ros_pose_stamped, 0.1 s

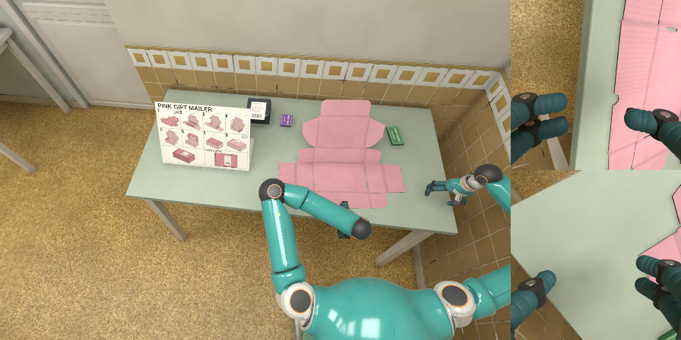R 498 -355 114, 12 11 -99, 45 88 16, 74, tips 0 -47 145, 12 45 146, -12 45 146. L 418 27 69, 49 0 -87, 87 -1 49, 46, tips 0 32 129, 12 -31 131, -12 -30 131. Base. Camera -15 318 1174, 51 5 -86, 4 -100 -3
right_pose: {position: {x: 0.4977, y: -0.3555, z: 0.1140}, orientation: {x: 0.238, y: 0.968, z: 0.070, w: 0.047}}
right_gripper: {position: 0.0745}
right_thumb: {thumb_x: 0.0000, thumb_y: -0.0465, thumb_z: 0.1455}
right_index: {index_x: 0.0115, index_y: 0.0450, index_z: 0.1463}
right_middle: {middle_x: -0.0115, middle_y: 0.0451, middle_z: 0.1463}
left_pose: {position: {x: 0.4182, y: 0.0271, z: 0.0690}, orientation: {x: 0.687, y: 0.682, z: 0.180, w: 0.176}}
left_gripper: {position: 0.0460}
left_thumb: {thumb_x: 0.0000, thumb_y: 0.0323, thumb_z: 0.1293}
left_index: {index_x: 0.0115, index_y: -0.0310, index_z: 0.1308}
left_middle: {middle_x: -0.0115, middle_y: -0.0304, middle_z: 0.1307}
base: {forward: 0.0000, left: 0.0000, turn_left: 0.000}

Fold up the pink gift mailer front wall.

right_pose: {position: {x: 0.5096, y: -0.3286, z: 0.1120}, orientation: {x: 0.212, y: 0.974, z: 0.063, w: 0.047}}
right_gripper: {position: 0.0749}
right_thumb: {thumb_x: 0.0000, thumb_y: -0.0462, thumb_z: 0.1455}
right_index: {index_x: 0.0115, index_y: 0.0454, index_z: 0.1463}
right_middle: {middle_x: -0.0115, middle_y: 0.0454, middle_z: 0.1463}
left_pose: {position: {x: 0.4183, y: 0.0271, z: 0.0521}, orientation: {x: 0.686, y: 0.681, z: 0.183, w: 0.179}}
left_index: {index_x: 0.0115, index_y: -0.0311, index_z: 0.1310}
left_middle: {middle_x: -0.0115, middle_y: -0.0307, middle_z: 0.1308}
